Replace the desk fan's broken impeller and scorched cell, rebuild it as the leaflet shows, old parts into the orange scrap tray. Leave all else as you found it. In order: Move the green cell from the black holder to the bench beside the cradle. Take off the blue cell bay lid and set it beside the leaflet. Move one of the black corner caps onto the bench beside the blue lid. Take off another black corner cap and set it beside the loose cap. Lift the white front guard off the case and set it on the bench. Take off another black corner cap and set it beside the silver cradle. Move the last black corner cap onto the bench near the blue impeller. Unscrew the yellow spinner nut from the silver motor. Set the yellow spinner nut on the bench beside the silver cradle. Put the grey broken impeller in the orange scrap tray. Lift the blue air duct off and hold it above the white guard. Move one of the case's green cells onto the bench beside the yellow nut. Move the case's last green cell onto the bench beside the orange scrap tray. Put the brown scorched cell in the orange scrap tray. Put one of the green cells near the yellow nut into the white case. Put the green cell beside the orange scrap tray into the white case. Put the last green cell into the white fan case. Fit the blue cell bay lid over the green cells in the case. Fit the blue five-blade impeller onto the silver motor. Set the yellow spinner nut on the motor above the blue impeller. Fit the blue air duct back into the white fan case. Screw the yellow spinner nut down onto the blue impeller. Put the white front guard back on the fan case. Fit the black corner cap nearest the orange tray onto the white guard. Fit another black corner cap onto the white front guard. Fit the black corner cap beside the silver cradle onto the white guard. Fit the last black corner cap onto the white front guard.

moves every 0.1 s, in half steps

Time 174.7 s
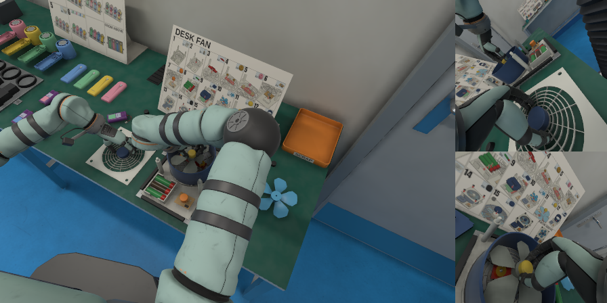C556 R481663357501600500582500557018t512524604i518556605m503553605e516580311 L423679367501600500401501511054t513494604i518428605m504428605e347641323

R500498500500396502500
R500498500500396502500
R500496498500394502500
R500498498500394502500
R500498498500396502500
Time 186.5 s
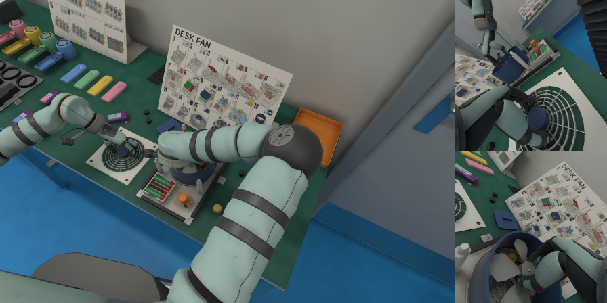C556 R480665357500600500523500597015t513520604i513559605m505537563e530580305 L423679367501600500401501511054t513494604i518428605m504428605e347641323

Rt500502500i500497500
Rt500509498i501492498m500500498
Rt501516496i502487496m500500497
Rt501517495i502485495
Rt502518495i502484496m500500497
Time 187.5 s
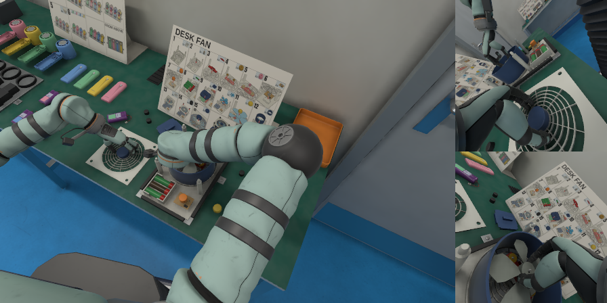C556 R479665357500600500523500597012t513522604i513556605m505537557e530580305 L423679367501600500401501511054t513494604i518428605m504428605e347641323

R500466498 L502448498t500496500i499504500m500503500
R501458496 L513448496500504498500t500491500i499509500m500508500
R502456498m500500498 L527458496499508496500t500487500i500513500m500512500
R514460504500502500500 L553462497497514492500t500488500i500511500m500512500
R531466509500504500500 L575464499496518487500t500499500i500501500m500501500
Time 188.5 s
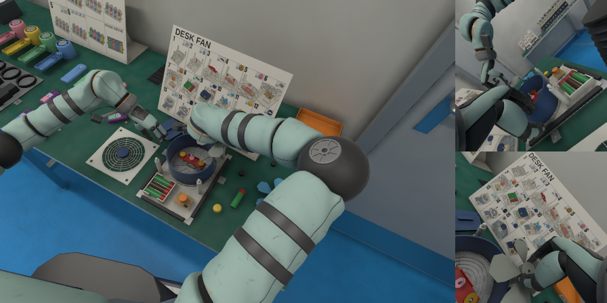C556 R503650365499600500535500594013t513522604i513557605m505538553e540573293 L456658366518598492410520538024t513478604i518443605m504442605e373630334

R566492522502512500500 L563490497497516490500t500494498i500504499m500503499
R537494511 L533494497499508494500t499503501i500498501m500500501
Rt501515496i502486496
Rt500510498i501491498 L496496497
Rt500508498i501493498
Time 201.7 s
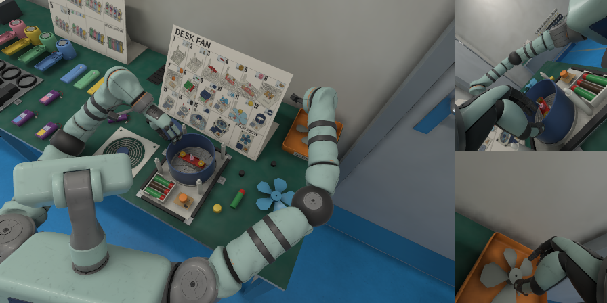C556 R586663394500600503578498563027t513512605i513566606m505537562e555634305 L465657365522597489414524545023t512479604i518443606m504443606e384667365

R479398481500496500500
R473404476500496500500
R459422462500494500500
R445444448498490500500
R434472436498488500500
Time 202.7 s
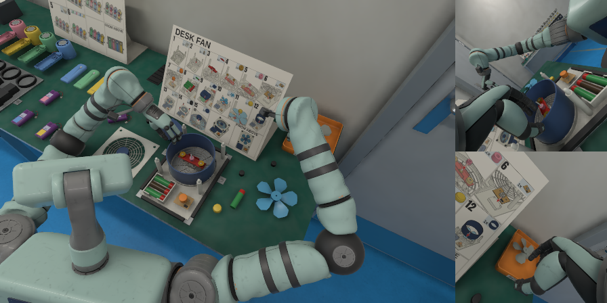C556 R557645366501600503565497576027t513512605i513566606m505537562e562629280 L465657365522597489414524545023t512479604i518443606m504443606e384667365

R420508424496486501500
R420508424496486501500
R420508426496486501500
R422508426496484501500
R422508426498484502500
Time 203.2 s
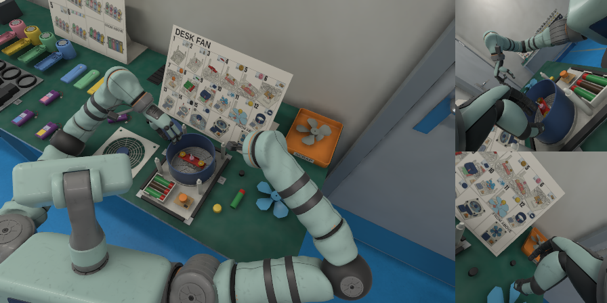C556 R536648346501600502554498584027t513512605i513566606m505537562e564632270 L465657365522597489414524545023t512479604i518443606m504443606e384667365

R425508429496486501500
R440506443496490501500
R455502459498492502500
R475500476
hold
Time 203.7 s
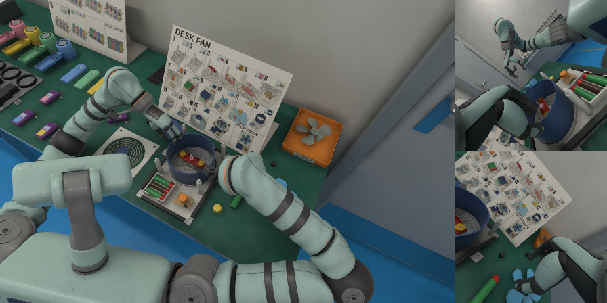C556 R522650332501600501546499589027t513512605i513566606m505537562e565633267 L465657365522597489414524545023t512479604i518443606m504443606e384667365

hold
hold
hold
R496498499
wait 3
R498498500
L496500499
R498498500e499488496 Le497498493
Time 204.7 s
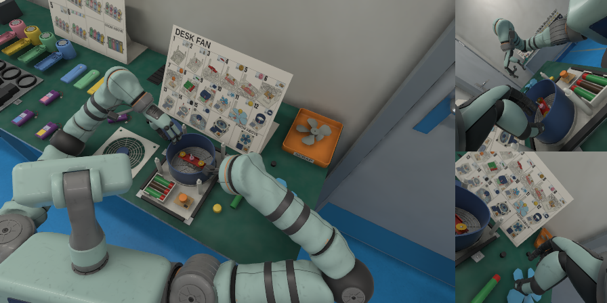C556 R522650333500600500546499589027t513512605i513566606m505537562e565633267 L465657365522597489414524545023t512479604i518443606m504443606e384667365

R496498499498500500500e499480492 Le495494489
Re499476490 Le496490487
R498500498e500474488 L499500496e496490485
Re498470486 Le494488483
Re498464486 Le493484481
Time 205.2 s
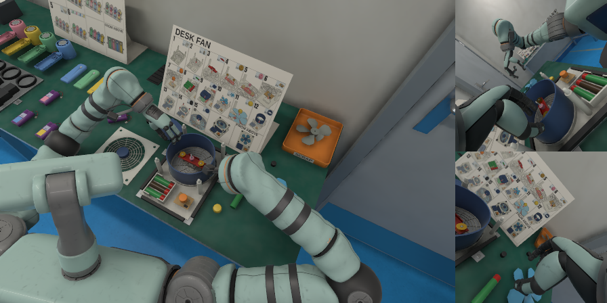C556 R522650333500600500546500589027t513512605i513566606m505537562e564626263 L464657365522597489414524545023t512479604i518443606m504443606e382664361

Re498458486 Le493480479
Re496452485 L498500500e494478475
Re496448487 Le494476473
Re495446489 Le494472473
Re495446491 Le496472473
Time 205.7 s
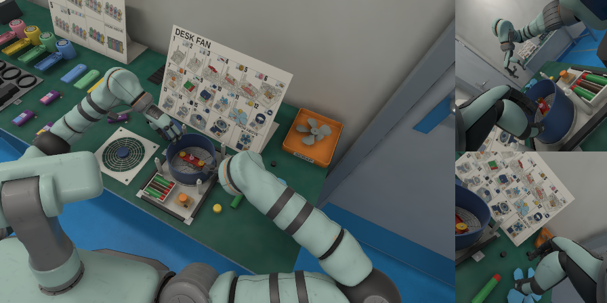C556 R522650333500600499546500589027t513512605i513566606m505537562e563613258 L464658365522597489414525545023t512479604i518443606m504443606e380657355

Re495446495 Le498472473
Re496448499 Le498470473
Re496446501 Le498468473
Re495446503 Le500468474
Re495448505 Le502468474
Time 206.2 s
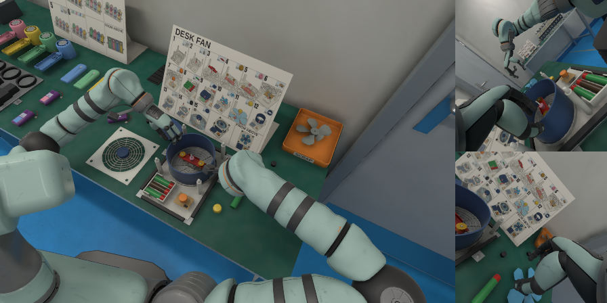C556 R522651333500600499546500589027t513512605i513566606m505537562e562598257 L465658366522597489414525545023t512479604i518443606m504443606e379648348

Re495452509 L496498497e504466474
Re494450511 Le506464475
R498496498e492450513 L498498498e508464475
Re492454513 Le507464477
Re494458515 L498496498e509464479
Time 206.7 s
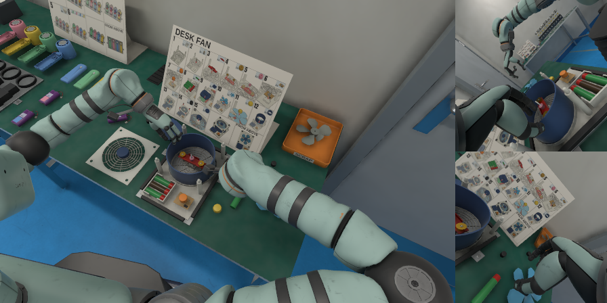C556 R522651333500600499546500589027t513512605i513566606m505537562e560585259 L465658365522597489414525545023t512479604i518443606m504443606e380639341

Re494460515 Le509464477
R498494498e492462517 Le513462478
R496494497e492462517 Le513462478
R496496497502500500500e492470517 L496496497e513466482
Re494478513 Le512474486
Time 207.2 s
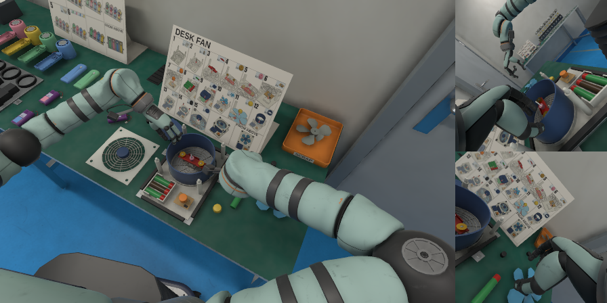C556 R522650333500600500546500589027t513512605i513566606m505537562e558575263 L464658365522597489414525545023t512479604i518443606m504443606e382629335

R498496500e497486510 Le509480491
Re497490508 L498494498e509484493
R498494498 Le507488495
hold
hold
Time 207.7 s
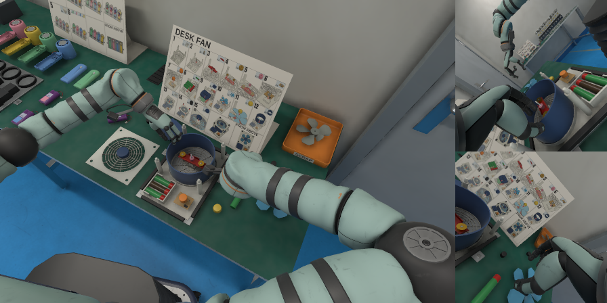C556 R522650333500600500546500589027t513512605i513566606m505537562e558572264 L464658365522597489414524545023t512479604i518443606m504443606e384626333

hold
hold
hold
hold
L498506498
L498518498
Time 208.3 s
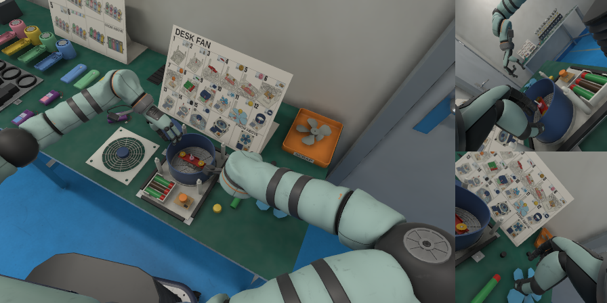C556 R522650333500600500546500589027t513512605i513566606m505537562e558572264 L464659365522597489414524545023t512479604i518443606m504443606e384626333

L498520498
L498518498
L498510498
hold
L498496498
Lt500497500i500504500m500504500
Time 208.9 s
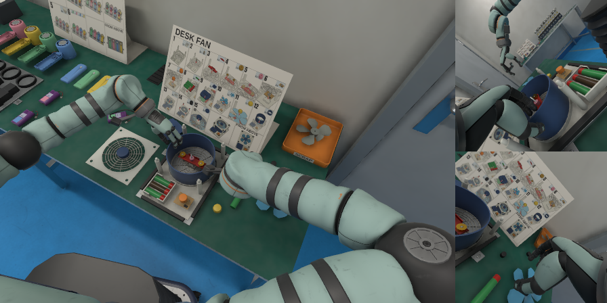C556 R522650333500600500546500589027t513512605i513566606m505537562e558572264 L465663365522597489414524545023t512479604i518443606m504443606e385627332

Lt500495500i500506500m500506500
Lt500495500i500506500m500506500
Lt500495500i500507500m500506500
Lt500496500i500507500m500506500
Lt500496500i500507499m500506499
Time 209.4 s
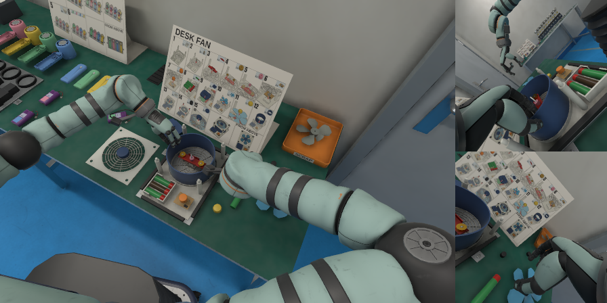C556 R522650333500600500546500589027t513512605i513566606m505537562e558572264 L465663365522597489414524545007t513472605i518453606m504452606e385627332

Lt500495500i500507499m500506499
Lt500495500m500505500
Lt500495500i500501500
Lt501491497i499506497m500503498
Lt503474487i498517491m500508494
Lt506461473i497527483m501514490
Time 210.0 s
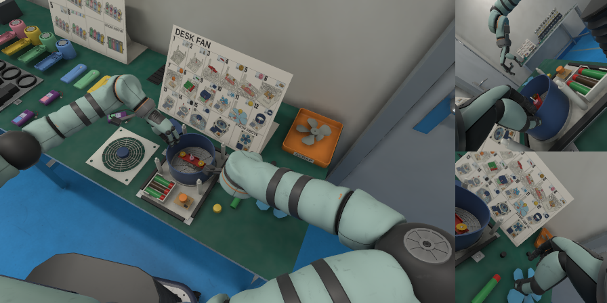C556 R522650333500600500546500589027t513512605i513566606m505537562e558572264 L465663365522597489414524545000t513468605i518457605m504456606e385627332

Lt507460470i497529481m501515490
Lt508460471i497530480m502517490
Lt508462472
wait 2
L498494498
hold
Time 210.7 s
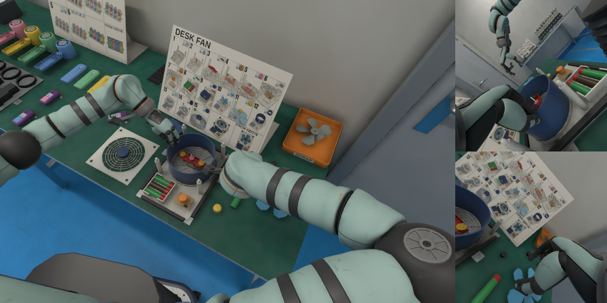C556 R522650333500600500546500589027t513512605i513566606m505537562e558572264 L465663365522597489414524545000t513466604i518457605m503456605e385627332

L498496498
hold
L496492497498500498500
L496486497497500493500
L496484497497500492500
L496482499497500492500
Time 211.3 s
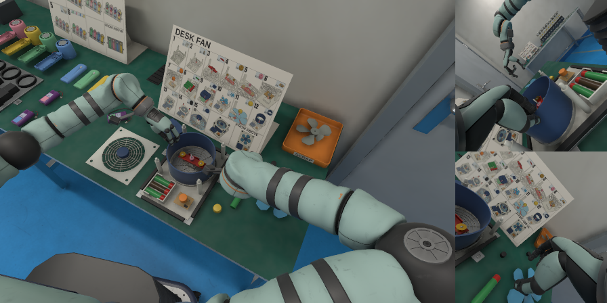C556 R522650333500600500546500589027t513512605i513566606m505537562e558572264 L465661365525596487415528544000t513465603i518457605m503456605e384628332

L496476497497500493500
L496468497
L498452498498500498500t507462472i497531479m502517488
L498432498
L494422497
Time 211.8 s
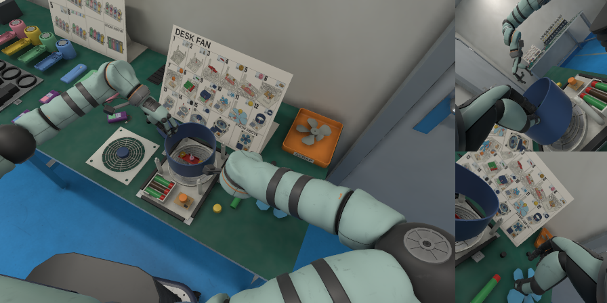C556 R522650333500600500546500589027t513512605i513566606m505537562e558572264 L465648366528595486416531544000t513465603i518457605m503456605e383624334

L490426497
L476444501
L453466505
L434484511500500500500
L420494511
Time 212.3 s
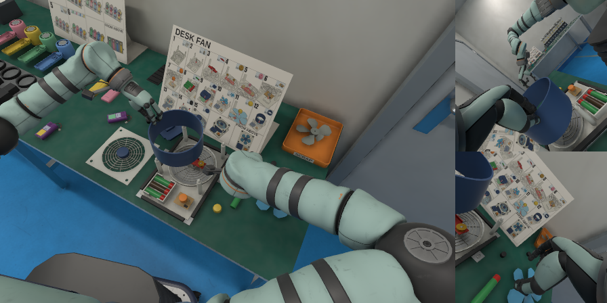C556 R522650333500600500546500589027t513512605i513566606m505537562e558572264 L456638367528595486416531544000t513465603i518457605m503456605e375619336

L413496512
L413496512500502502500
L413500512e452498493
L415502512
L415508512500500500500t507462473m502517488
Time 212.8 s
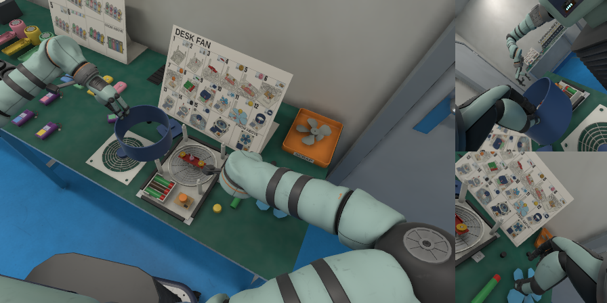C556 R522650333500600500546500589027t513512605i513566606m505537562e558572264 L430639372527595486416530544000t513465603i518457605m503456605e359619334

L417516512
L420526511500500502500
L424534511
L426538510
L428540510
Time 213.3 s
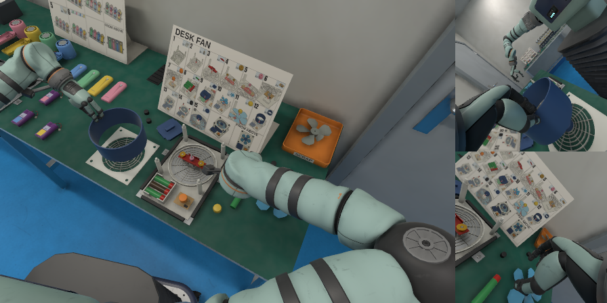C556 R522650333500600500546500589027t513512605i513566606m505537562e558572264 L411647375527595486415530544000t513465603i518457605m503456605e346620331

L432536510
L440532508502500502500
L459522502
L484506500
hold
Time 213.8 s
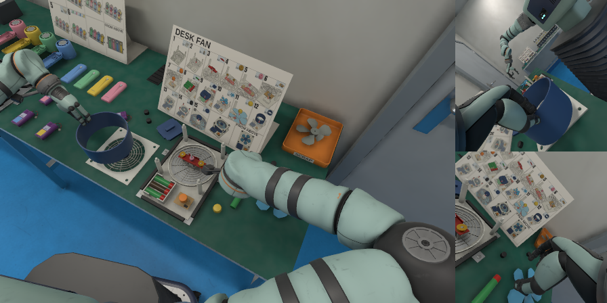C556 R521650333500600500546500589027t513512605i513566606m505537562e558572264 L398655378526596487415529544000t513465603i518457605m503456605e342620329

hold
hold
hold
L498496498t506463473i497531478m502518488
hold
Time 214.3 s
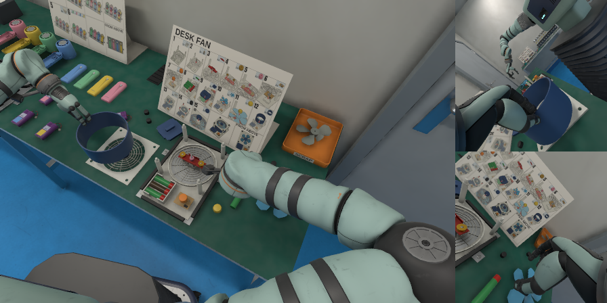C556 R522650333500600500546500589027t513512605i513566606m505537562e558572264 L398655378525596487415529544000t512465603i518457605m503456605e342620329

hold
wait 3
L503498496
hold
hold
hold
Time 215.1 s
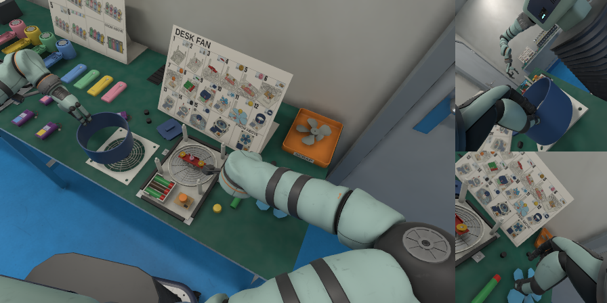C556 R522650333500600500546500589027t513512605i513566606m505537562e558572264 L398655378525596487415529544000t512466603i518457605m503456605e342620329

R472496500498538502500t500495500i500506500
R445498500497578504500t500489500i500511500
R431500500497596504500i500511500
R429504500495600503500
R428508498499600506500 Lt506463475i497531478
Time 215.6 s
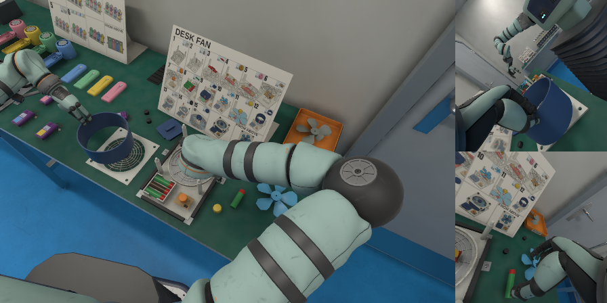C556 R509651333496600499591504541042t513502605i513577606m505537562e545572288 L398655378525596487415528544000t512465603i518457605m503456605e342620329

R428512496503600507500
R430518496505600505500
R430522496505600505500
R430522496505598507500
R430524496505598507500
